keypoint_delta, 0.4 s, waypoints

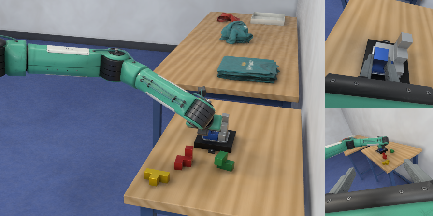R -370 374 744, 69 13 71, 71 8 -70, 110. L 166 651 1336, 22 59 78, 96 0 -27, 25. Base. Camera 1560, 1 40 92, 100 -1 0

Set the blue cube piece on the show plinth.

R500500500500500501500500501 L500499500515500496486501504 B500501500
